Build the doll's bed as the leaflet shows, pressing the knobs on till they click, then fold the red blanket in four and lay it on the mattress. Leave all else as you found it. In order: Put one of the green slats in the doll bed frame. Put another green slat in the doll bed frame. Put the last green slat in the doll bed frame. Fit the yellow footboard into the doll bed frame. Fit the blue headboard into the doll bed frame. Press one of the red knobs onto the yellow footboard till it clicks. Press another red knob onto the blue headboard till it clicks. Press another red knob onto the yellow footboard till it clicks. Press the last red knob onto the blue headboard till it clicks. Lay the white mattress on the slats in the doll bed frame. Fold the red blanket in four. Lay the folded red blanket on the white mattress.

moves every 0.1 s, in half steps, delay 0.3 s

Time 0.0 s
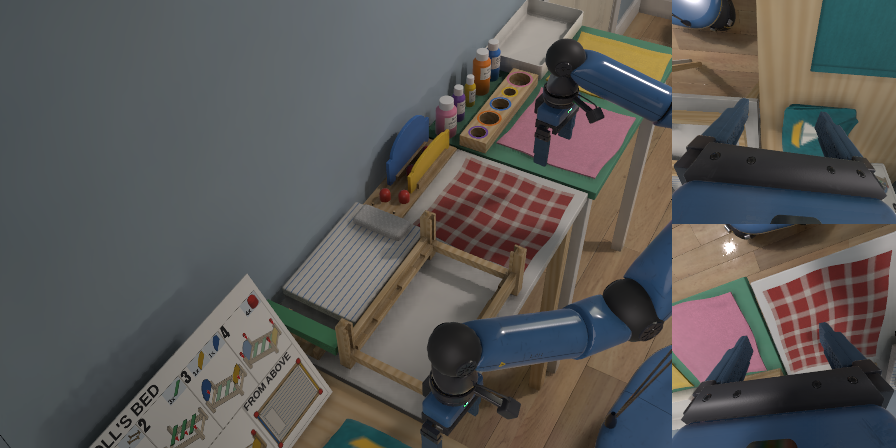C546 R590793575500600500435500424094e662759553 L518794410500600500435500424094e590756438

hold
B502500500
B507502500
B513504501
B519505501
B525506501
B529507502
B532508502
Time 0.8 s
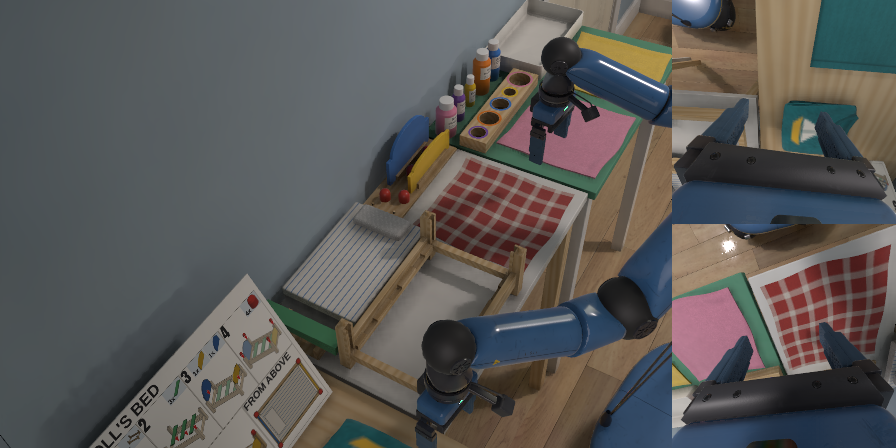C546 R586793576500600500435500424094e660759554 L515793412500600500435500424094e587756440

B533508502
B533509502
B531508502
B529507501
B525506501
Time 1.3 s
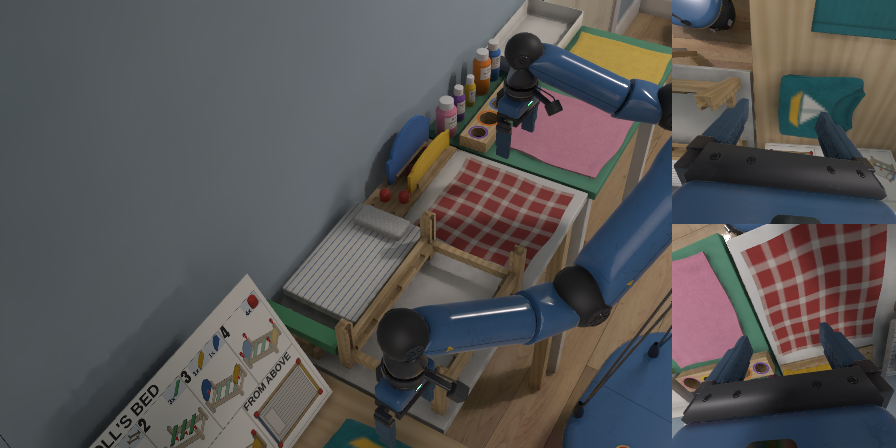C546 R569793583500600500436500423094e644759561 L499794419500600500436500423094e572756446

B520506501
B514504501
B508502500
hold
hold
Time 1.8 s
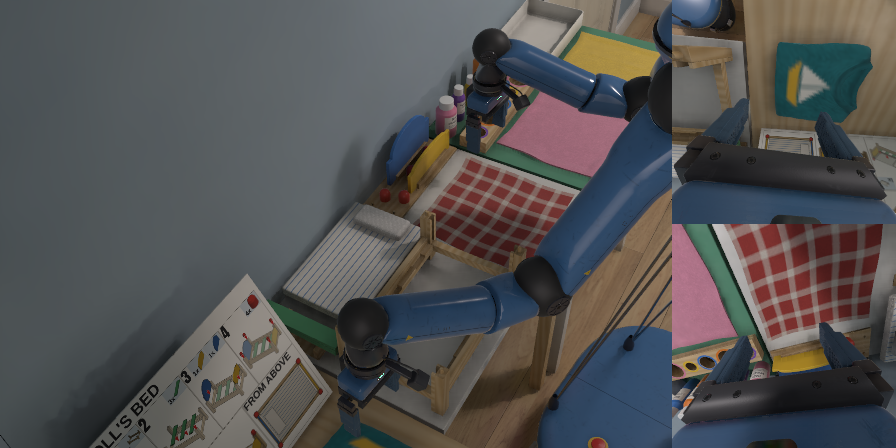C546 R555794589500600500436500423094e630759568 L486794424500600500436500423094e558756452

L504496499
R500490500e500490500 L500490500e500490500
R498476501e500476500 L498476501e500476500
R498464501e500464500 L498464501e500464500
R502462499e500462500 L500464500e500462500
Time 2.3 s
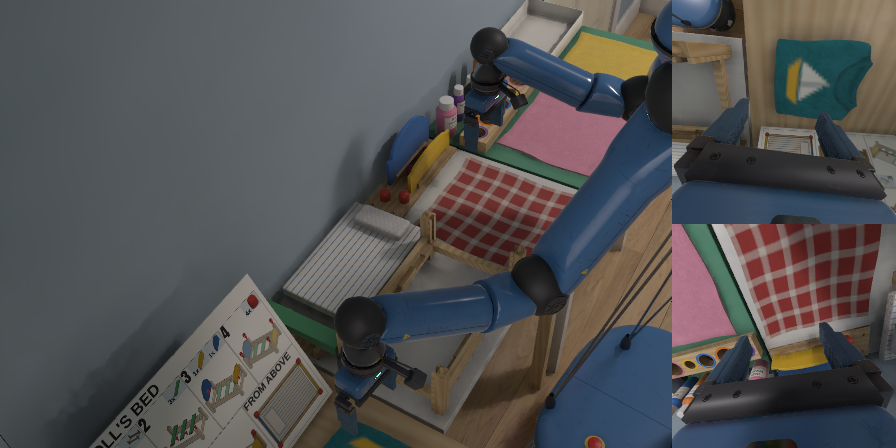C546 R555793589500600500436500423094e628759569 L485793424500600500436500423094e557756453

R502472499e500470500 L502472499e500470500
R502488499
hold
hold
hold
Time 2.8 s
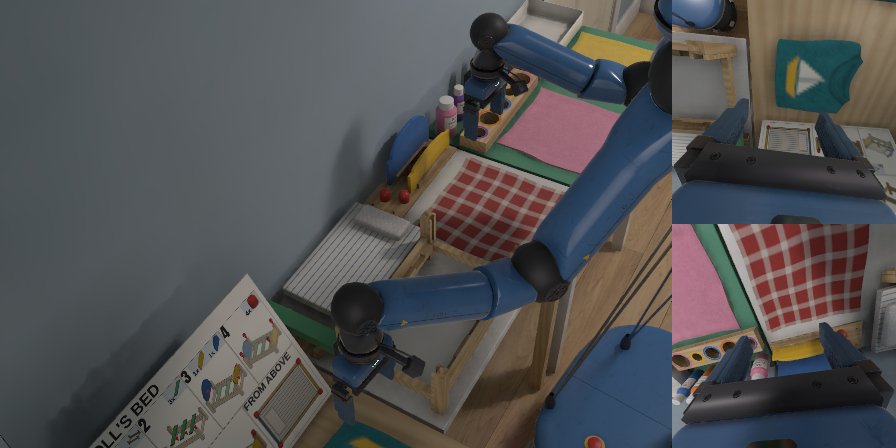C546 R555785590500600500436500423094e628750569 L485785424500600500436500423094e556747453

hold
B501501498
B504507489
B509514476
L496502501 B511517471
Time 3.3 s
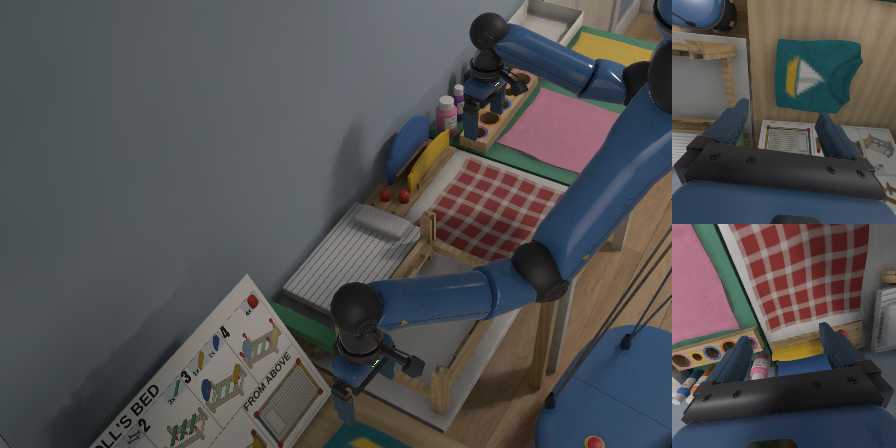C546 R555785590500600500436500423094e628750569 L485785424500600500436500423094e556747453

B508513479
hold
hold
hold
hold
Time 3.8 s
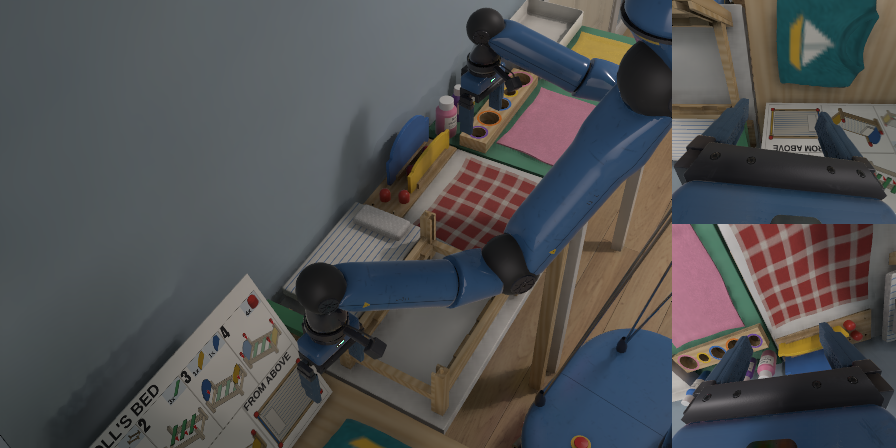C546 R553785594501600500431500428094e626750568 L471786435501600500431500428094e546747458

hold
hold
hold
hold
hold
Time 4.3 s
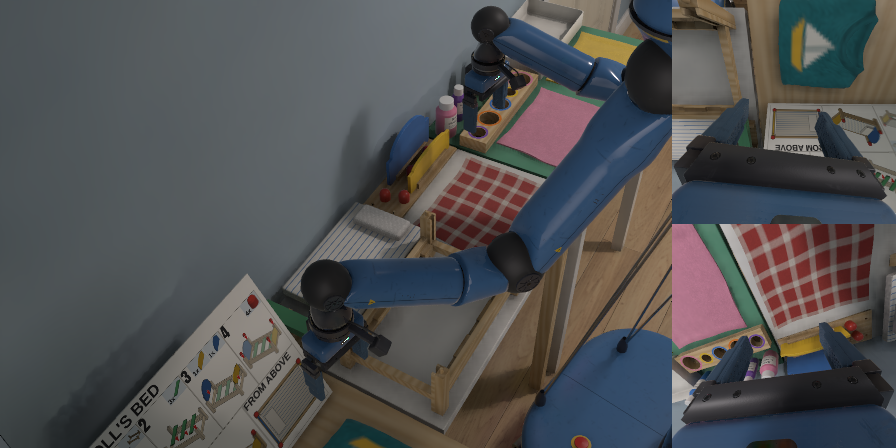C546 R555785595500600500431500428094e626750568 L474785435500600500431500428094e546747459

hold
L498488523504498505462
L489480552510496511500
L481472577514494516500
L476468597516492517500
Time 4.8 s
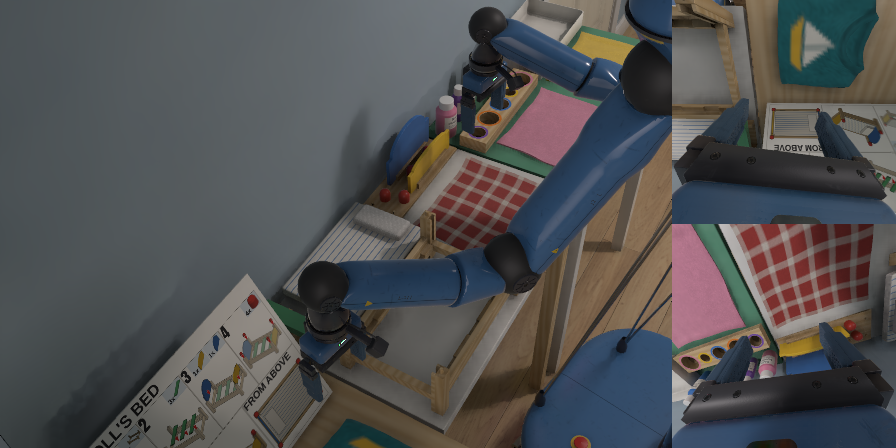C546 R555785594500600500431500428094e626750568 L473785436500600501431500428094e546747458

L475474608516490515500
L472486610514490511500
L466506608508490507500
L465530600503492503500
L466558580500492500500
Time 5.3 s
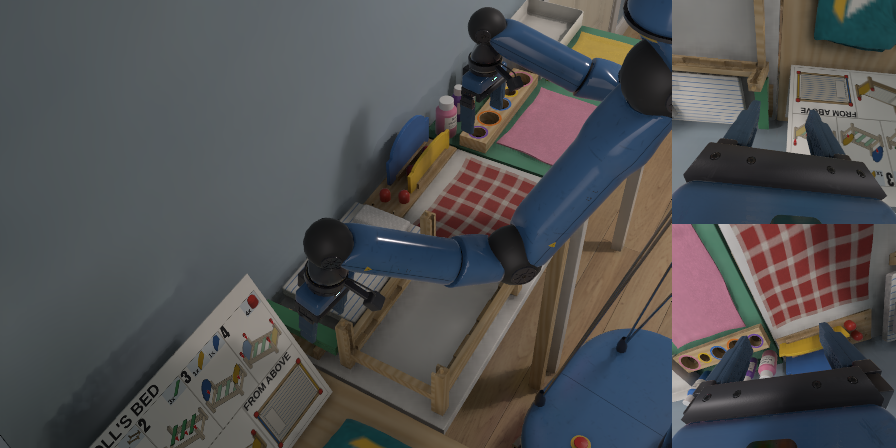C546 R554785594500600500431500428094e626750568 L466778461485598512437500423057e548750465

L471576557497490497500
L484574532496492495500
L494558511496496495500
L500532500
hold
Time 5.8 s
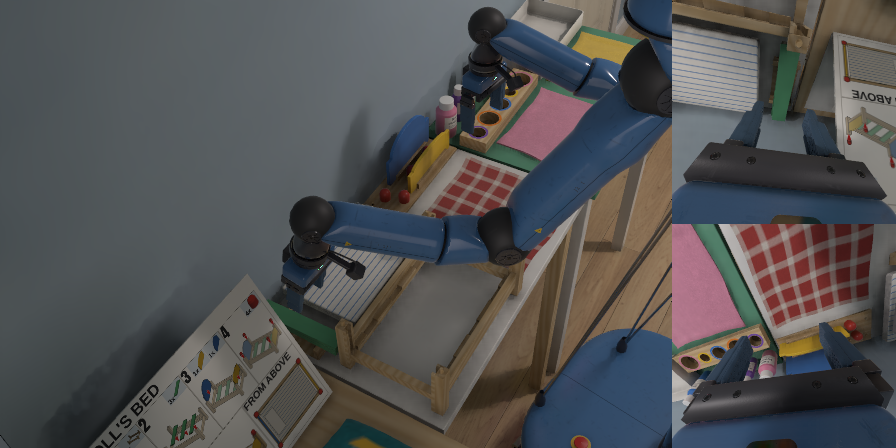C546 R554785595500600500431500428094e626750568 L458791483484598511444501417056e546749474

hold
hold
hold
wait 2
L491524504497498497500
L483548510494498492500
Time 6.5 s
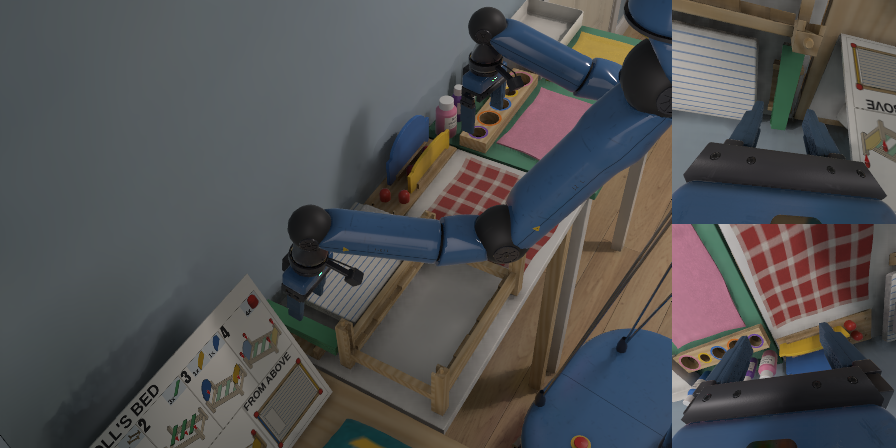C546 R554785594500600500431500428094e626750568 L457797483485598510445500417056e545749475

L481554511493498490500
L483552510494498492500
L490542507
L495532503
L498528501500500500500
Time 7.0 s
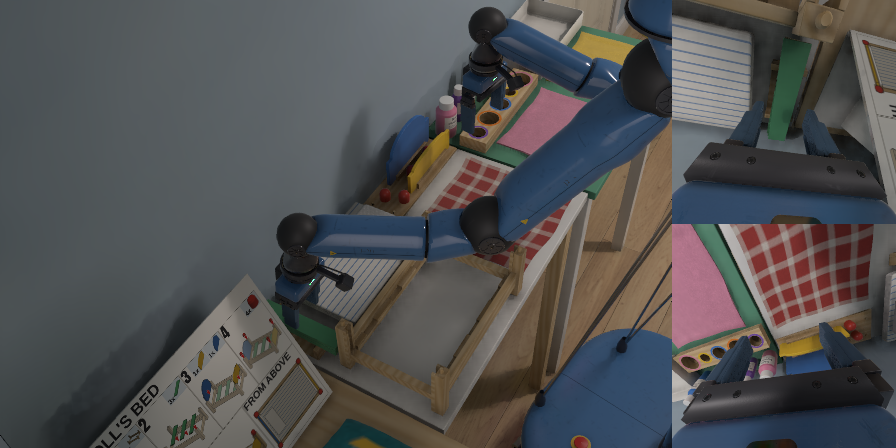C546 R554785594500600500431500428094e626750568 L454807485491599506446500416056e540744477

L500524500
L500514500
hold
hold
L500500500500500500460
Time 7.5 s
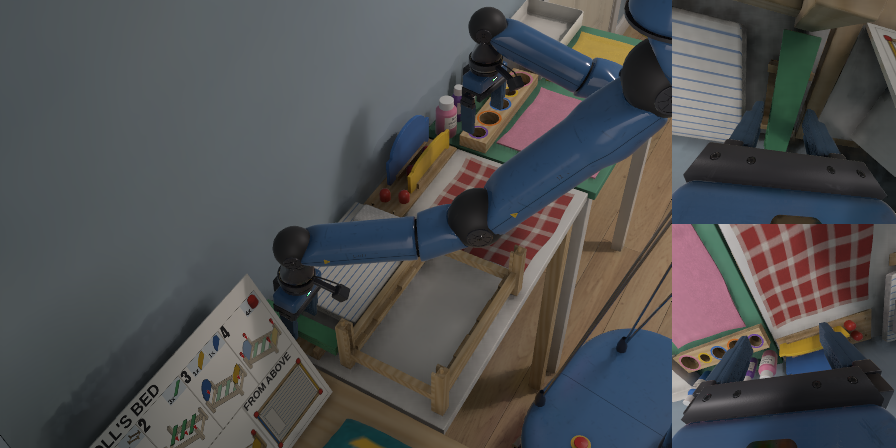C546 R554785594500600500431500428094e626750568 L453816486493600505446500416056e535740478

L500500500500500500460
L500500500500500500460
hold
L500500500500500500460
L500498500500500500463
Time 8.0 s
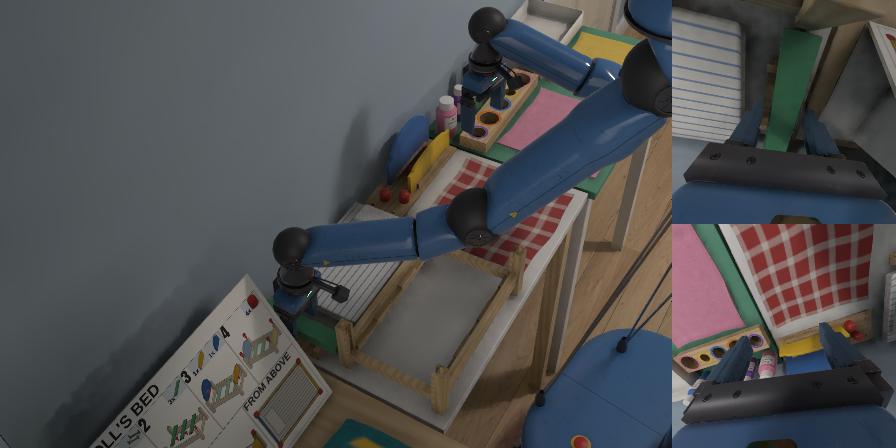C546 R554785594500600500431500428094e626750568 L453816486493600505446500416056e535740478

hold
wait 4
L510480513
L524458528
L543444546
L562438562
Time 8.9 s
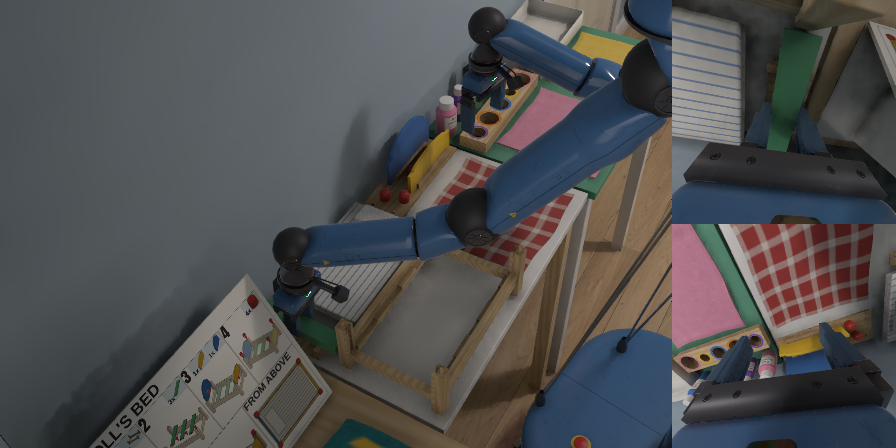C546 R554785594500600500431500428094e626750568 L452816486493600505446500416035e535740478

L579442567
L593452563
L604464553
L611474544
L616488532
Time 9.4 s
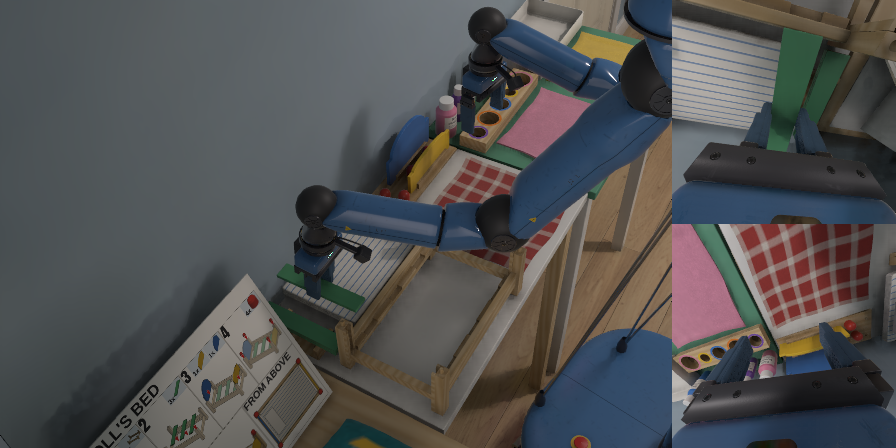C546 R554785594500600500431500428094e626750568 L466802500492600504446499416035e549750483

L621500523
L623512514499502498500
L622522505
L617530496
L609534492502500499500
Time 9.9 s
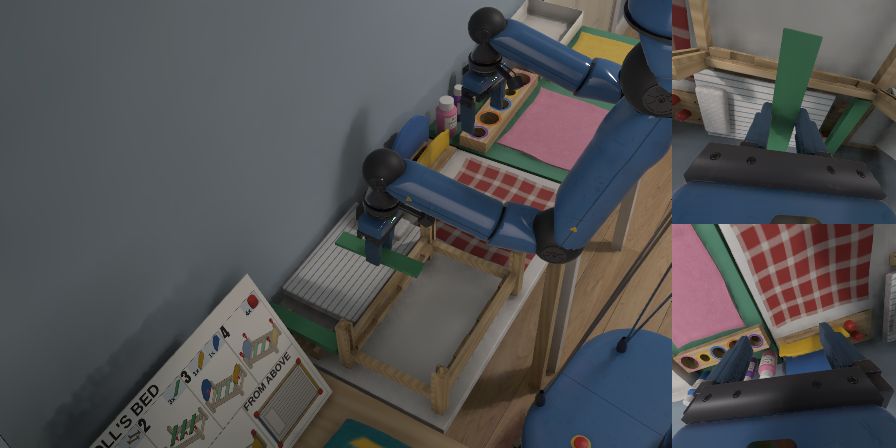C546 R554785594500600500431500428094e626750568 L497796511492600504446500416035e573760482

L588532490
L563526488
L532516494
hold
L500500500
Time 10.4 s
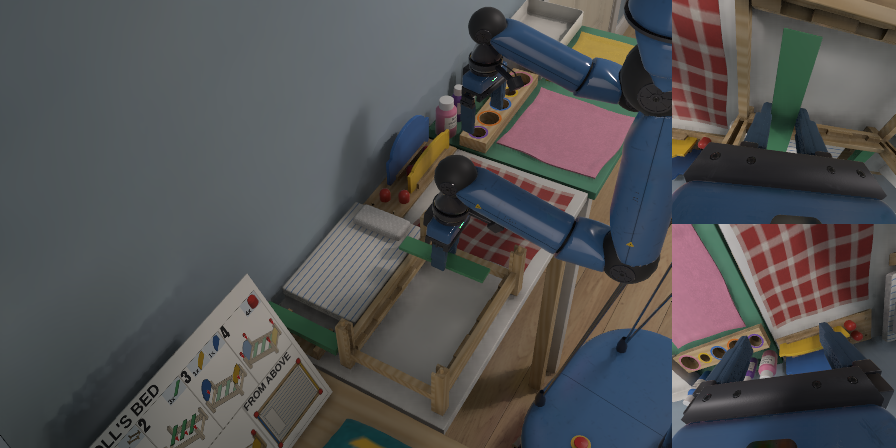C546 R554785594500600500431500428094e626750568 L527804511492600505446500416035e600763471

hold
hold
hold
hold
L501518497
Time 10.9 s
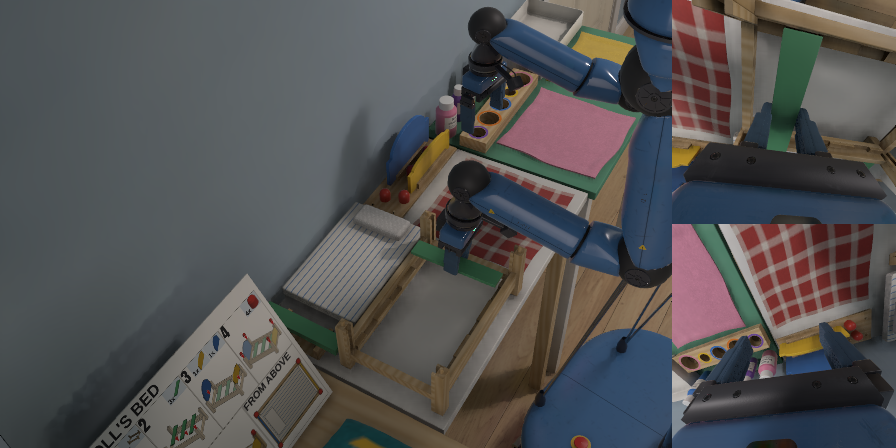C546 R554785595500600500431500428094e626750568 L531806510493600505445500416035e604763469

L500534496
L500534496
L501528497
L502526499
L500522500
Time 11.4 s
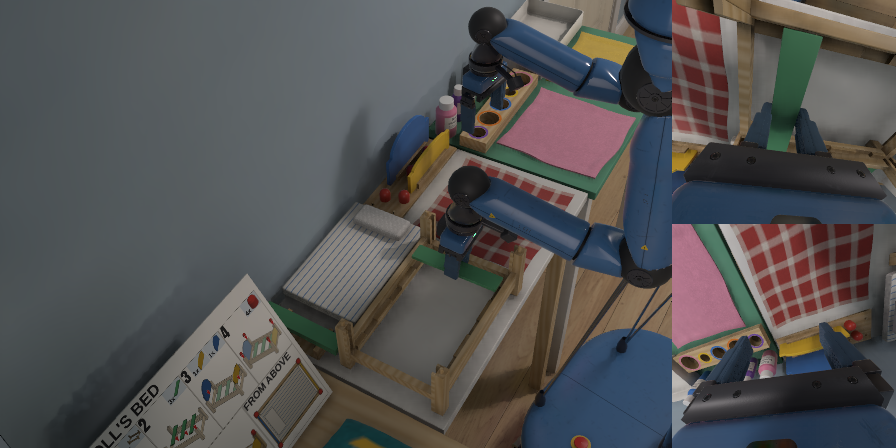C546 R554785594500600500431500428094e626750568 L531810509493600505445500416035e605763469

L500514500
hold
hold
L500500500
hold
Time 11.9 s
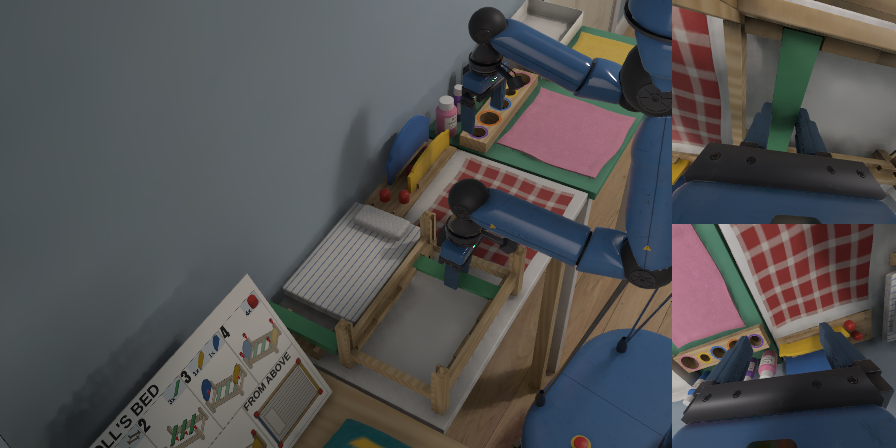C546 R554785594500600500431500428094e626750568 L531816509493600505445500416035e606763468

hold
hold
hold
hold
hold
hold
L500500500500500500521
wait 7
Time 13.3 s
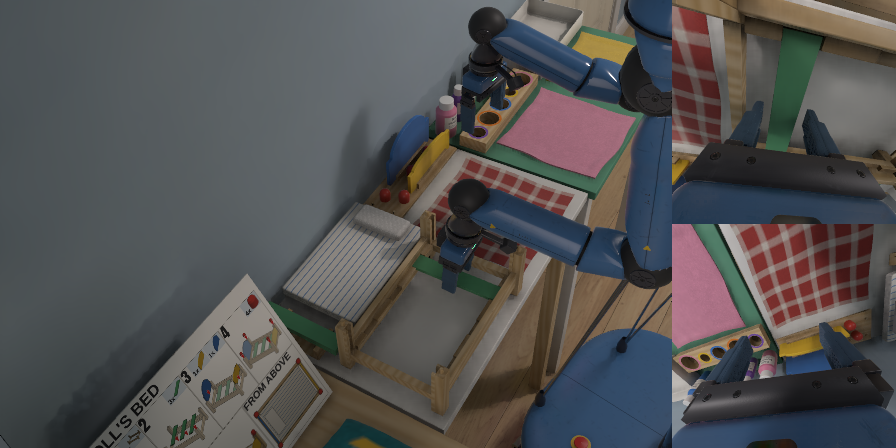C546 R554785594500600500431500428094e626750568 L531816509493600505445500416056e606763468

L488480497
L469462490
L437464478501500502500
L406472469502500504500
L388476464502500504500
L383478462502500504500
L382478460502500504500
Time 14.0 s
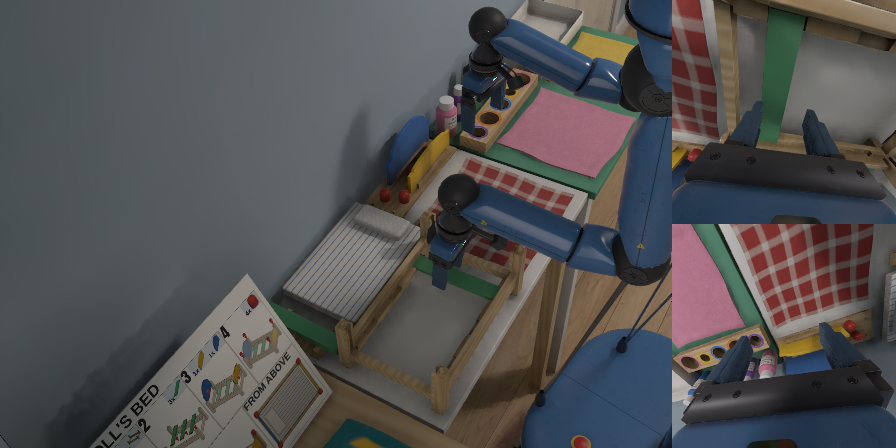C546 R555785594500600500431500428094e626750568 L524810506492600505445500416056e601763472

L382480460502500504500
L383482462500500504500
L383482462500498504500
L383482462502498504500
L388484464503500505500
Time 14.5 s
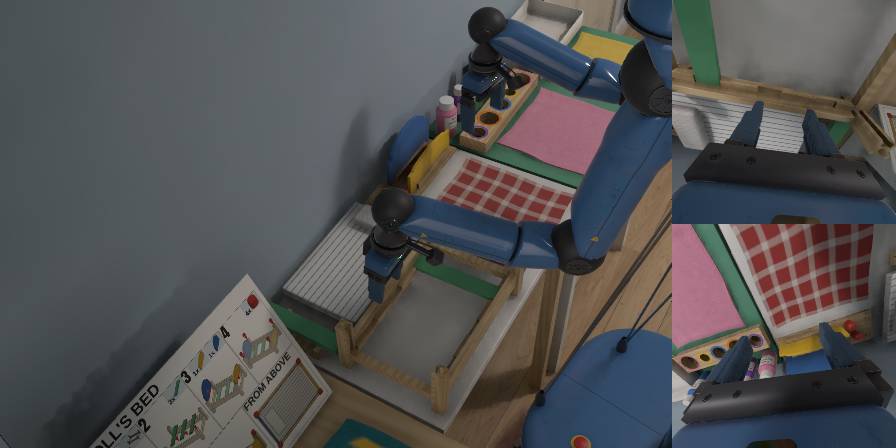C546 R554785594500600500431500428094e626750568 L491804495489599508445501416056e575761478

L409488469
L434490477
L466494489
L490496498
hold
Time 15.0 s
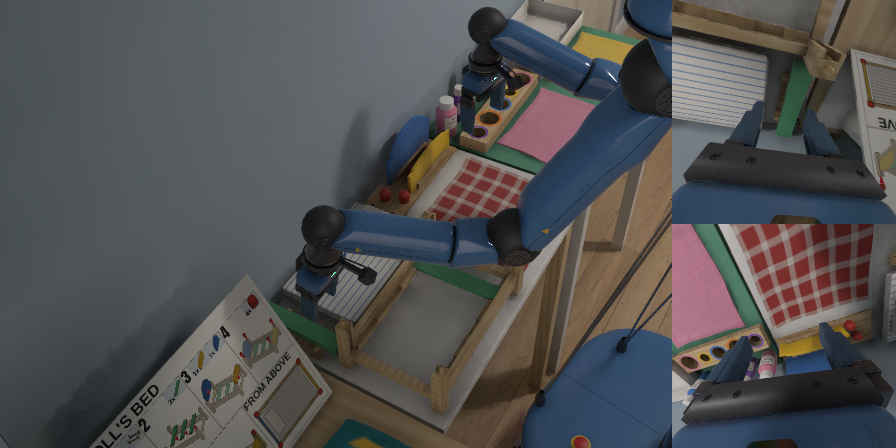C546 R554785594500600500431500428094e626750568 L461800485486599509446500416056e549751476

L501498502501500502500
hold
hold
hold
L492524506497500497500
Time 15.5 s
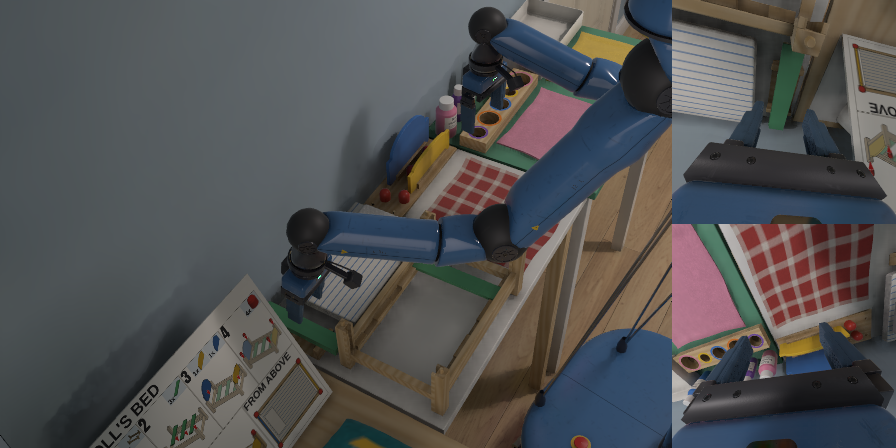C546 R554785594500600500431500428094e626750568 L457799483486599509446500416056e545748476

L485548511494500492500
L483554515493502490500
L484550512494502492500
L490542507
L495532504
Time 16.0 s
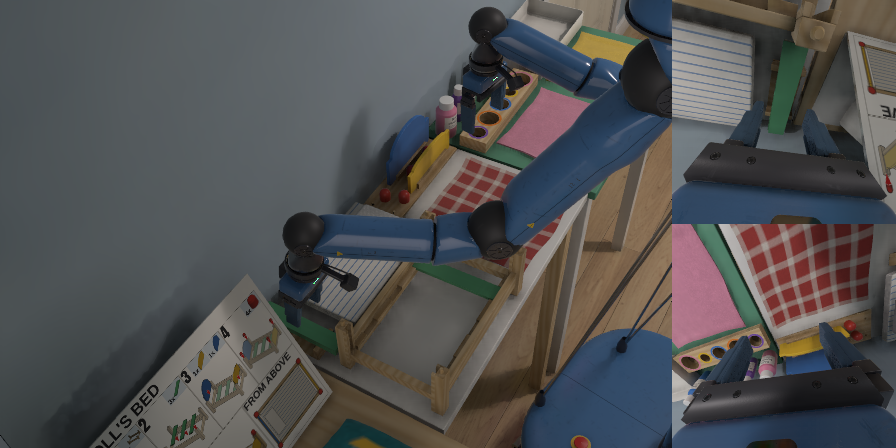C546 R555785594500600500431500428094e626750568 L455805485489599507446500416056e542746477

L499528503
L500524500
L500516500
hold
hold
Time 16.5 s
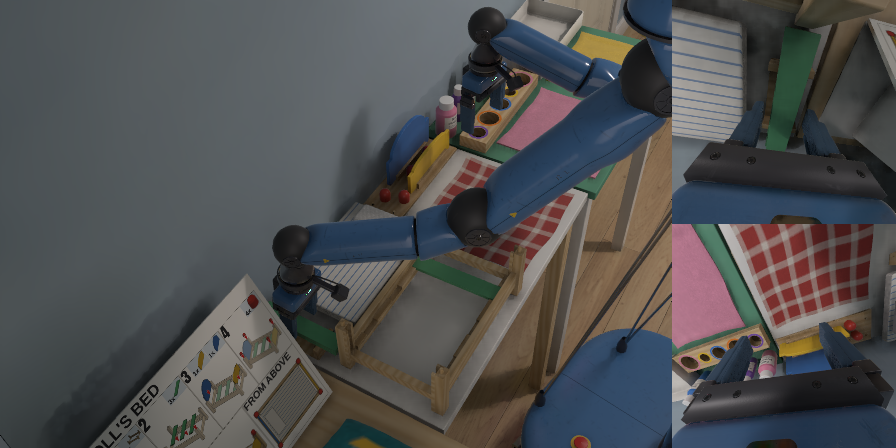C546 R554785594500600500431500428094e626750568 L452817487493600505445500417056e535740478

L500498500500500500460
L502498499500500500460
L502500499500500500460
hold
hold
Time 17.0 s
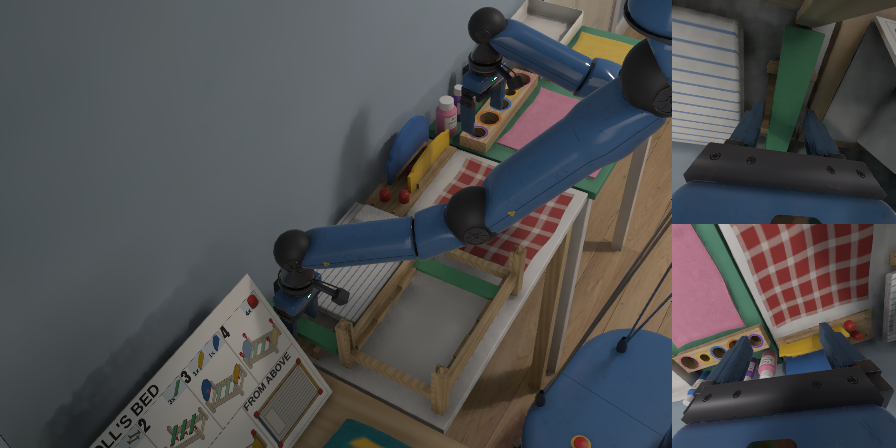C546 R554785594500600500431500428094e626750568 L452819487492600505445500417056e534740479

L500500500500500500460
L500500500500500500490
L500500500500500500490
L500500500500500500490
hold
hold
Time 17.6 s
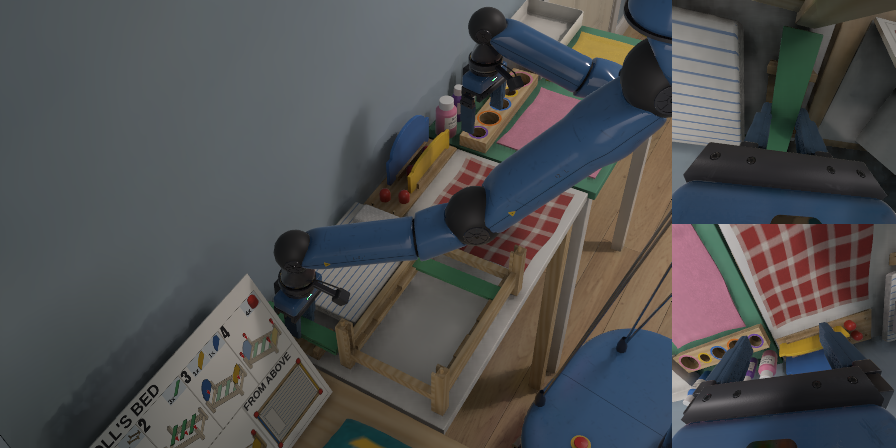C546 R554785594500600500431500428094e626750568 L452819487492600505445500417035e534740478

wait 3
L500472500
L500440500
L500412500
L506394499
L531396501
L558412502
L589452503
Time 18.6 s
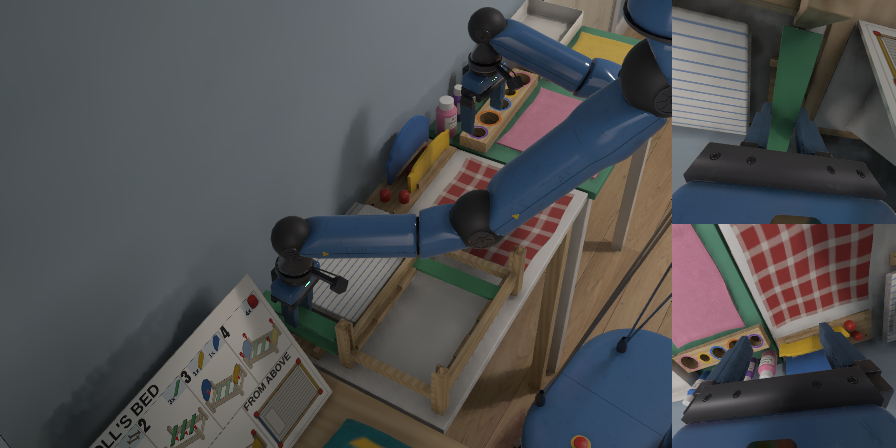C546 R554785594500600500431500428094e626750568 L452807487492600505445499417035e536742478

L614492504
L623518505
L623530503
L618540503
L616544504
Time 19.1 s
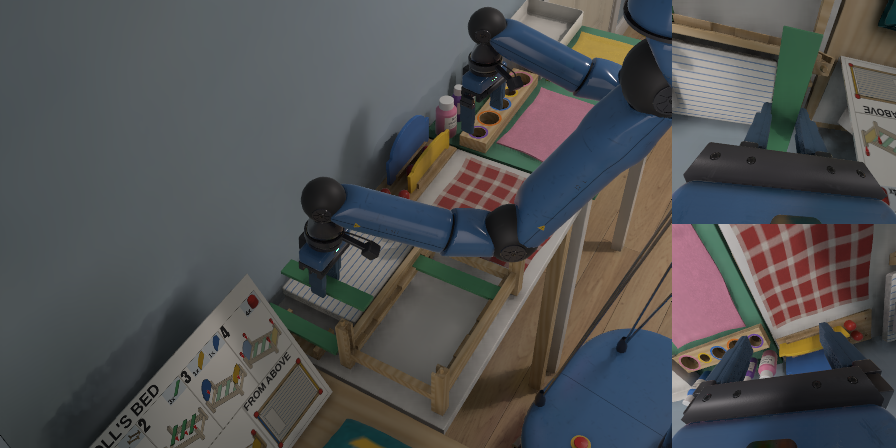C546 R554785594500600500431500428094e626750568 L471789488492600505445499417035e553753478

L614546504
L607546503
L587538502
L563530502
L533516500
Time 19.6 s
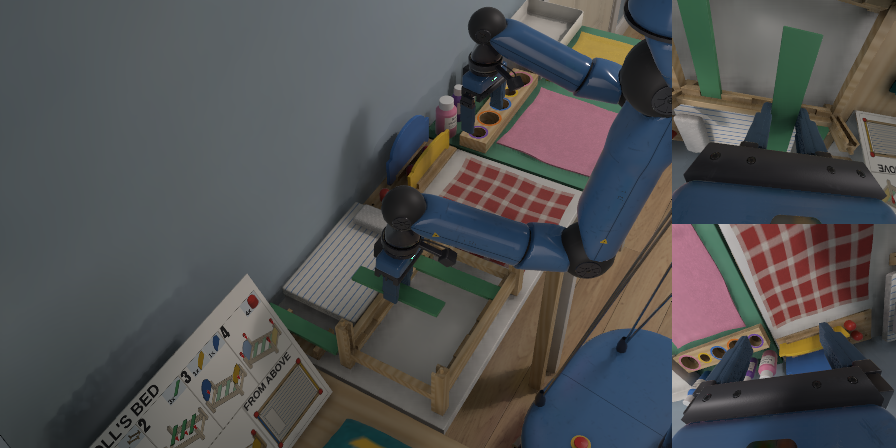C546 R554785594500600500431500428094e626750568 L504800489492600504445499417035e585763476

hold
L500502500
hold
hold
hold
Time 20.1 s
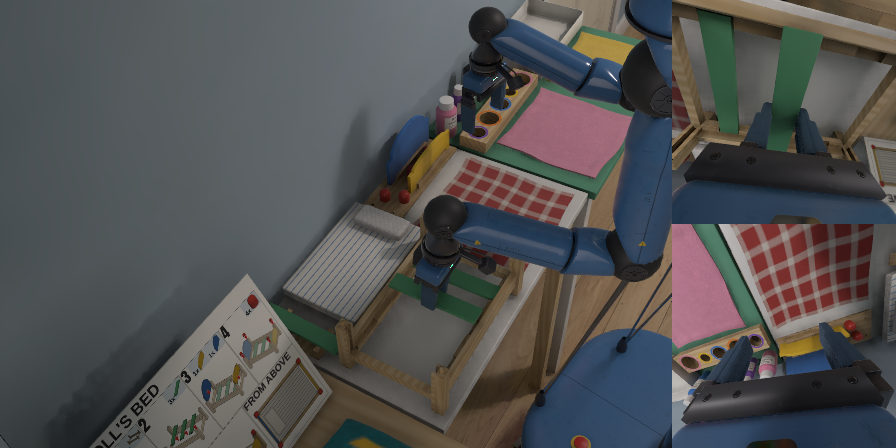C546 R555785594500600500431500428094e626750568 L518806489492600505445500417035e600763473

L500498500
hold
hold
L500516500
L501532497
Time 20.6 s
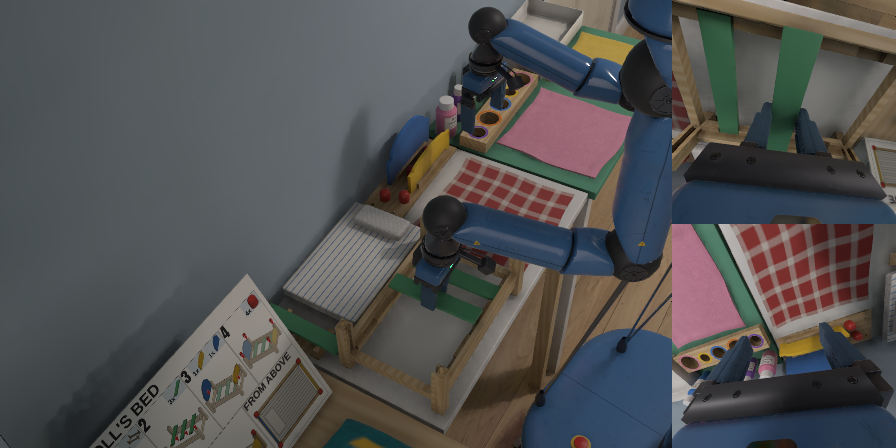C546 R554785594500600500431500428094e626750568 L518806489492600505445500417035e600763473

L501532497
L500528500
L500528500
L502524499
L502512499
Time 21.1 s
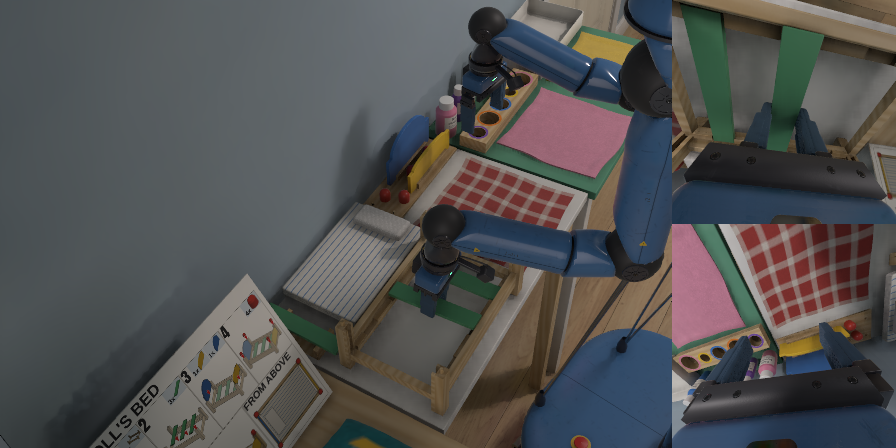C546 R554785594500600500431500428094e626750568 L518812489493600504445500417035e600763473

hold
hold
L500502500499500498521
L500500500
hold
hold
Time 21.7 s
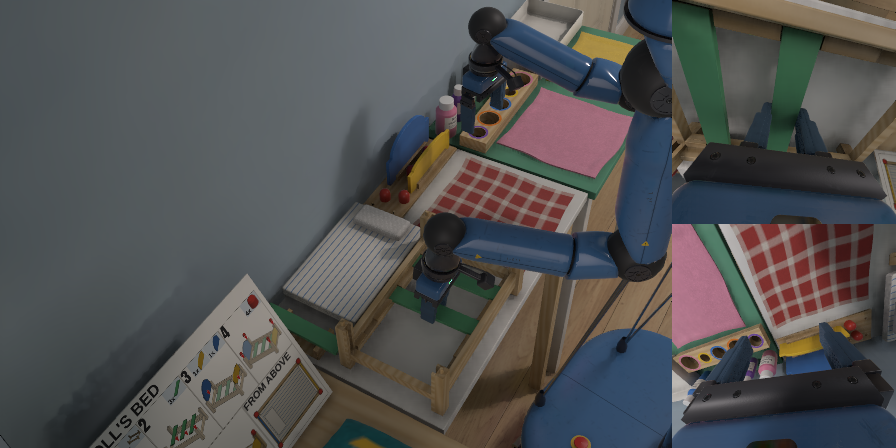C546 R554785594500600500431500428094e626750568 L518816489492600505445500417035e601763473

hold
hold
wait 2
L488484508
L470468516501500502500
L437462527502500504500
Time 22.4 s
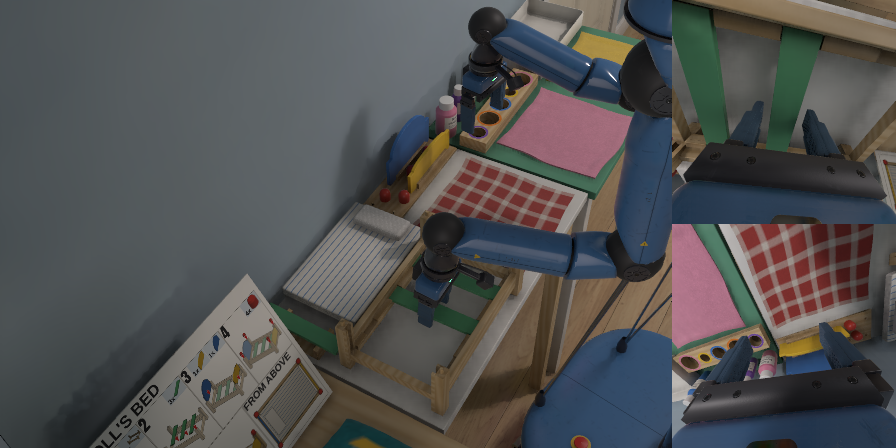C546 R554785594500600500431500428094e626750568 L518817489493600505445500417056e601763473

L406464535
L388470525503500503500
L379472510
L378476493502500504500
L380478478503500505500
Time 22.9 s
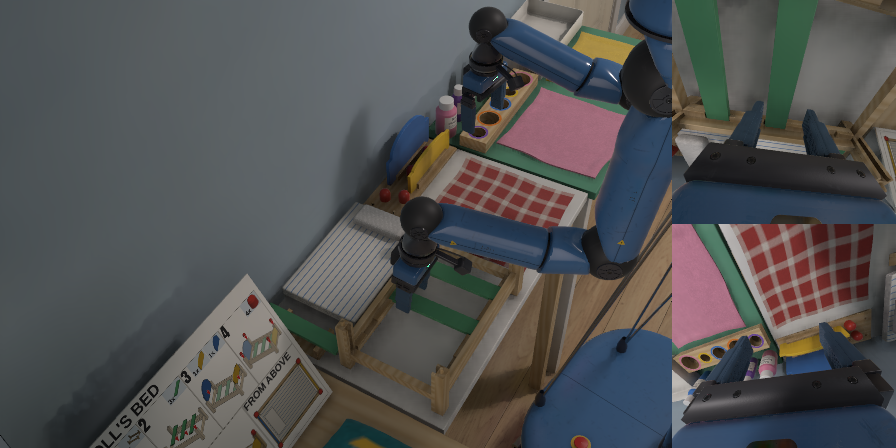C546 R555785594500600500431500428094e626750568 L504809495491599505445499417056e587763476

L384482463503500505500
L393486455503500505500
L414492458
L438496465502500504500
L467498480
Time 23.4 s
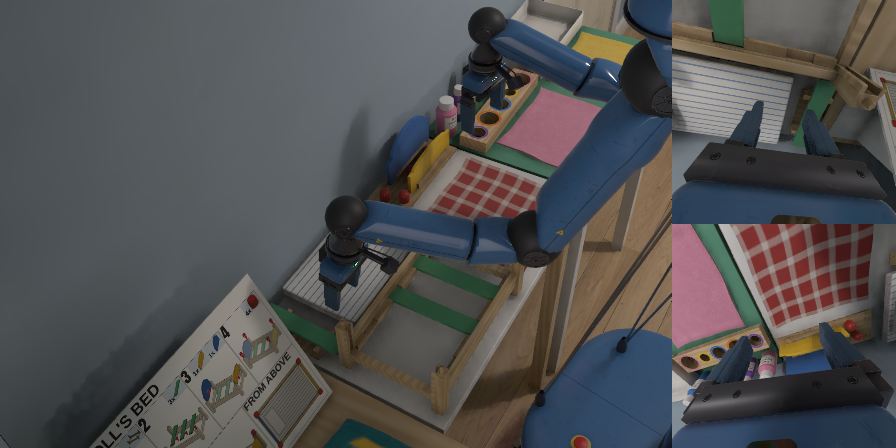C546 R554785594500600500431500428094e626750568 L471803491488599508445500417056e557755478

L492498493
hold
hold
hold
hold
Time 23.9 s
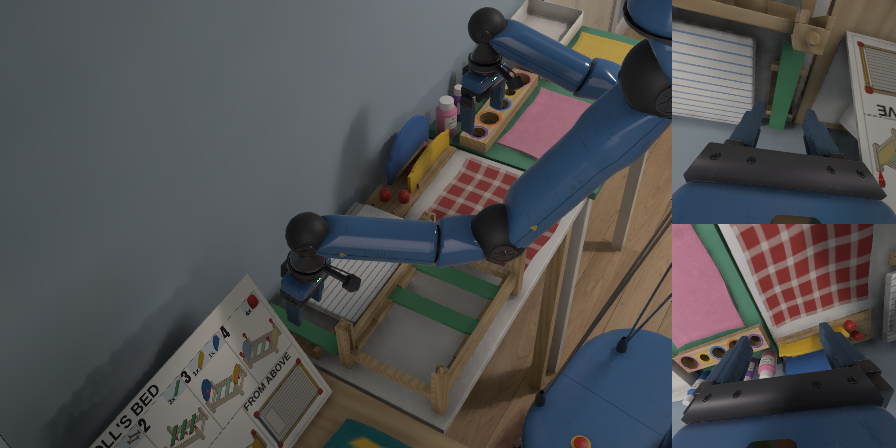C546 R554785594500600500431500428094e626750568 L456802484486599510445500417056e545748476

hold
L494524505498502496500
L487546510494504492500
L485552511493502490500
L486550509494502492500
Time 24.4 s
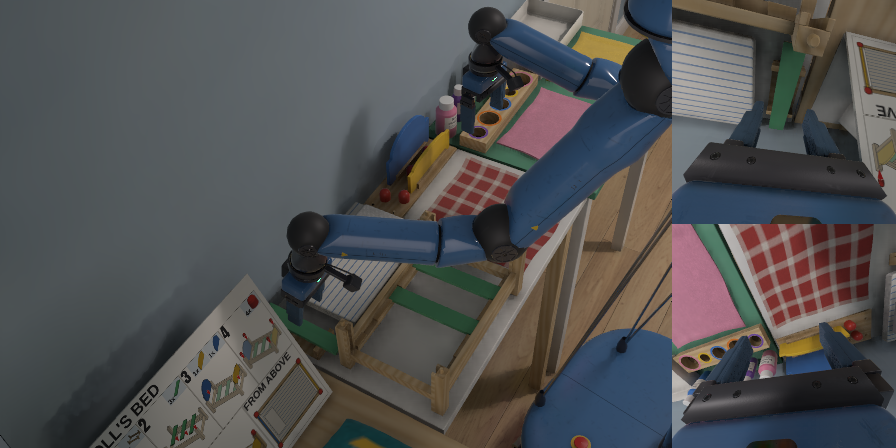C546 R554785594500600500431500428094e626750568 L456802484486599509445500417056e545748476

L492542506
L497532503
L498528501500500500500
L500524500
L500514500
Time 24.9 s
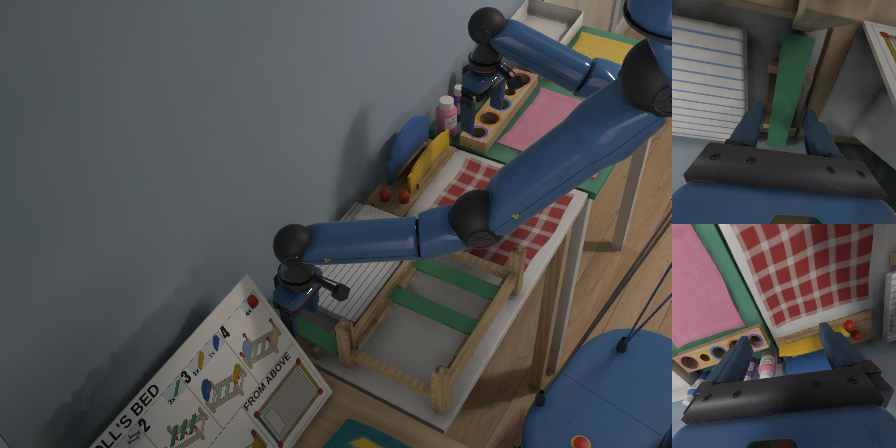C546 R554785595500600500431500428094e626750568 L453815486493600505443500418056e536741478

hold
hold
L502500499500500500460
L502500499500500500460
L500500500500500500460
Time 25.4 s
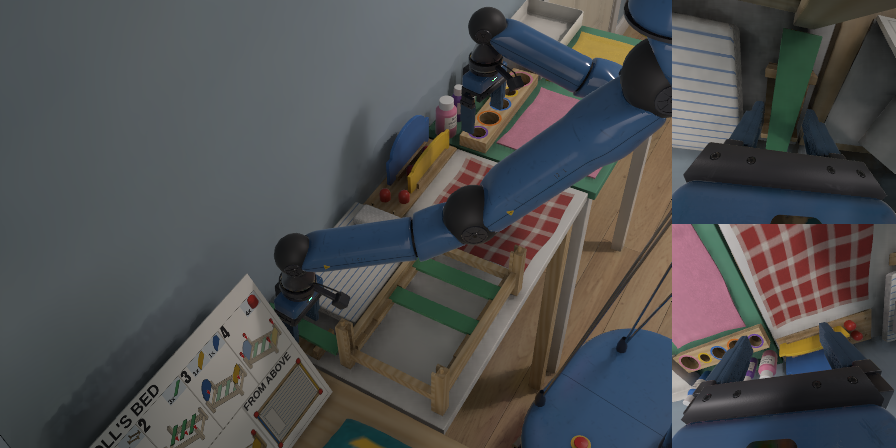C546 R554785594500600500431500428094e626750568 L453821487493600505443500418056e533739478

L500500500500500500460
L500500500500500500464
hold
hold
hold
